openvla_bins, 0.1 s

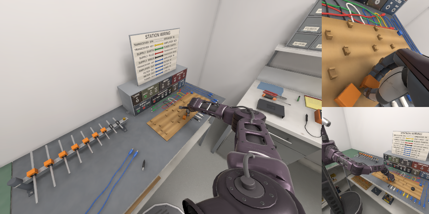R 202 50 802, 0 74 67, 20 -66 73, 18, tips 13 24 105, 20 54 105, 5 54 105, -8 34 53, -18 33 48. Base. Head -28 42. Camera 1453, 0 -74 -67

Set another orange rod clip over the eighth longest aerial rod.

128 123 123 128 128 128 9 128 128 128 128 128 128 128 128 128 128 128 128 128 128 128 128 128 128 128 128
